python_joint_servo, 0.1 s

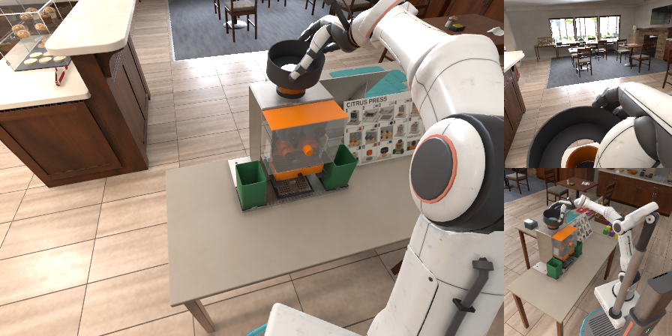R joints -11 21 74 33 44 -17, 770 308 507, 7 65 -76, 98 8 15, 136, tips 21 -28 168, 30 162 168, 5 160 173, -18 155 170, -40 152 142. Torso joints 501. Base. Camera 17 184 827, 63 23 -74, 34 -94 0
arm.servo_j([-0.198, 0.362, 1.296, 0.570, 0.773, -0.305])
arm.gripper.move(0.136)
arm.move_thumb(0.021, -0.028, 0.168)
arm.move_index(0.030, 0.162, 0.168)
arm.move_middle(0.005, 0.160, 0.173)
arm.move_ring(-0.018, 0.155, 0.170)
arm.move_little(-0.040, 0.152, 0.142)
torso.move(0.501)
base.move(0.000, 0.000, 0.000)

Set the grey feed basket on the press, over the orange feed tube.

arm.servo_j([-0.188, 0.361, 1.321, 0.619, 0.758, -0.347])
arm.move_thumb(0.018, -0.008, 0.173)
arm.move_index(0.030, 0.146, 0.173)
arm.move_middle(0.006, 0.145, 0.176)
arm.move_ring(-0.017, 0.150, 0.171)
